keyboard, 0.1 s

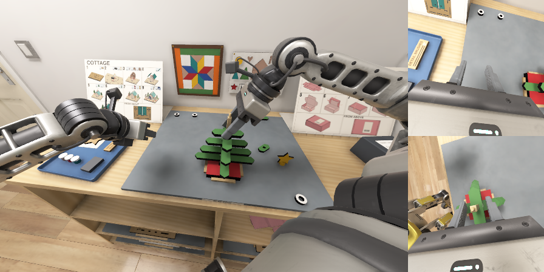R 64 228 310, -49 87 6, 13 0 99, 43. L -197 284 361, 13 70 70, 98 0 -19, 44. Base. Head -31 39. Camera 403, 0 63 77, 100 0 0

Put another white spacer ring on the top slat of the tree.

R> a15 r6 w8 e2
